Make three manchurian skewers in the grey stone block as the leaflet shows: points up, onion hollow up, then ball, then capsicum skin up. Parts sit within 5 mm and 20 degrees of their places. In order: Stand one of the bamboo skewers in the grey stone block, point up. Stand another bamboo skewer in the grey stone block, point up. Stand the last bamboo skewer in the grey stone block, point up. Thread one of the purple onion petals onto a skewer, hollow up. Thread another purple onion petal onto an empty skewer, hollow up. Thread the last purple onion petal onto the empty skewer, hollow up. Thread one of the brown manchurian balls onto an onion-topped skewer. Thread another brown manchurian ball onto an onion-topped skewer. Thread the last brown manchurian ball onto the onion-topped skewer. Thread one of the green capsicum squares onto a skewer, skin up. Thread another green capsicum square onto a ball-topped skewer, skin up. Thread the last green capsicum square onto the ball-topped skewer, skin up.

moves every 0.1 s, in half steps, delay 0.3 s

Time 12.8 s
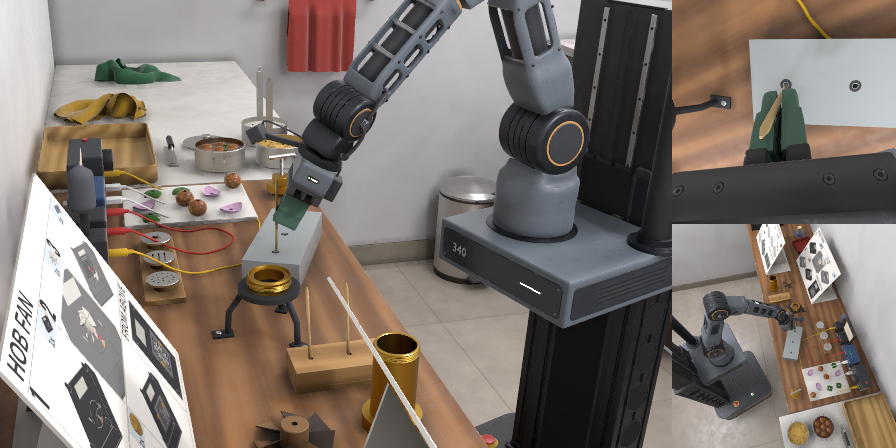C523 R484623540457590498497500600002e563523569

R499500502
hold
R499502502
R500504500
R500510500
R500512500
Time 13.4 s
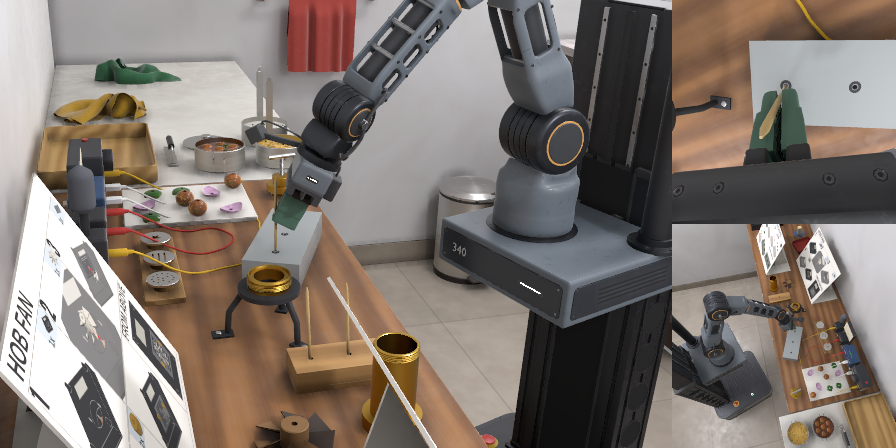C523 R484623540457590498497500600002e563523569

R500508500
hold
hold
hold
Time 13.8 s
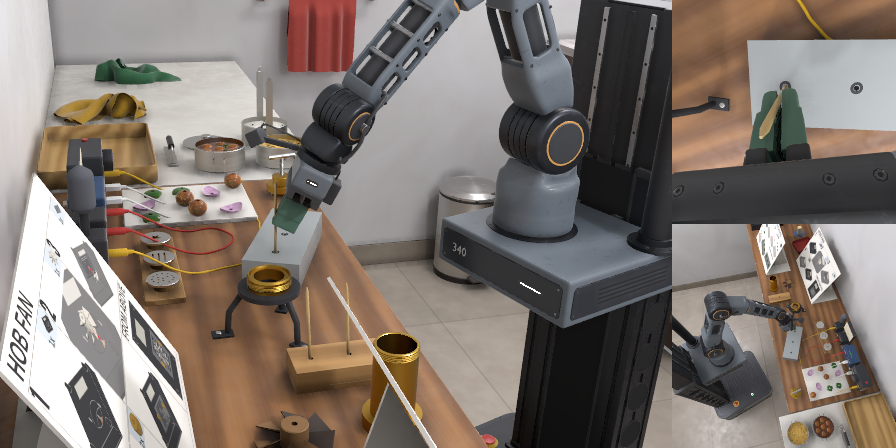C523 R483625540457590498497500600002e562523569

R500516500
R500530500
R498536499
R500532500
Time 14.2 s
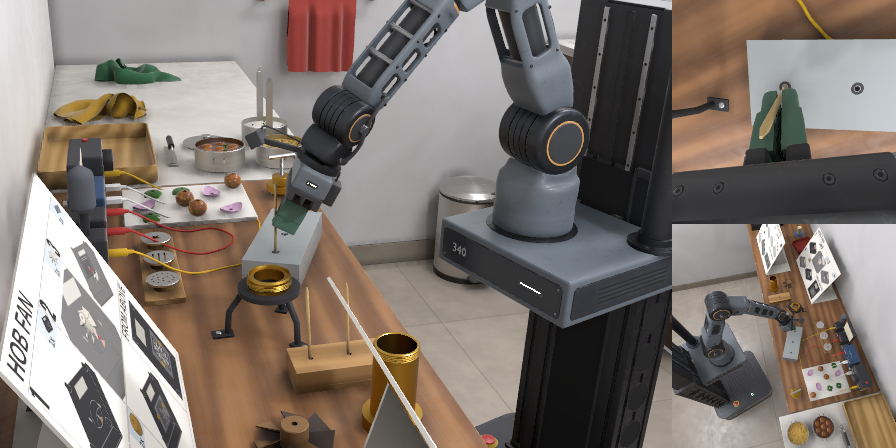C523 R483626540457590498497500600002e562524568

R500520500
R500508500
R500504500500500500500
hold
